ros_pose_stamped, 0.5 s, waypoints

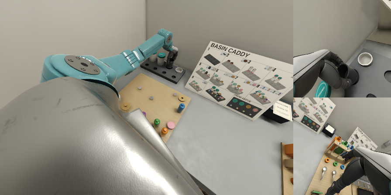R 461 -371 201, 1 0 -100, 100 0 1, 96, tips 15 -12 123, 21 106 124, 4 106 125. L 627 495 82, -1 0 -100, -99 -16 1, 46, tips 15 -15 124, 22 -76 125, 4 -77 125. Base. Camera 106 59 538, 32 47 -82, 83 -56 0
right_pose: {position: {x: 0.4612, y: -0.3706, z: 0.2014}, orientation: {x: 0.707, y: 0.708, z: 0.002, w: 0.005}}
right_gripper: {position: 0.0960}
right_thumb: {thumb_x: 0.0150, thumb_y: -0.0120, thumb_z: 0.1231}
right_index: {index_x: 0.0212, index_y: 0.1056, index_z: 0.1243}
right_middle: {middle_x: 0.0040, middle_y: 0.1063, middle_z: 0.1253}
left_pose: {position: {x: 0.6274, y: 0.4954, z: 0.0824}, orientation: {x: 0.763, y: -0.647, z: -0.003, w: 0.001}}
left_gripper: {position: 0.0463}
left_thumb: {thumb_x: 0.0149, thumb_y: -0.0155, thumb_z: 0.1243}
left_index: {index_x: 0.0216, index_y: -0.0763, index_z: 0.1252}
left_middle: {middle_x: 0.0037, middle_y: -0.0772, middle_z: 0.1254}
base: {forward: 0.0000, left: 0.0000, turn_left: 0.000}

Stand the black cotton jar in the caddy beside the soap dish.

right_pose: {position: {x: 0.4611, y: -0.3707, z: 0.2017}, orientation: {x: 0.707, y: 0.708, z: 0.002, w: 0.005}}
left_pose: {position: {x: 0.6276, y: 0.4937, z: 0.0786}, orientation: {x: 0.763, y: -0.646, z: -0.003, w: 0.002}}
left_gripper: {position: 0.0315}
left_thumb: {thumb_x: 0.0163, thumb_y: -0.0373, thumb_z: 0.1202}
left_index: {index_x: 0.0209, index_y: -0.0621, index_z: 0.1224}
left_middle: {middle_x: 0.0039, middle_y: -0.0688, middle_z: 0.1234}
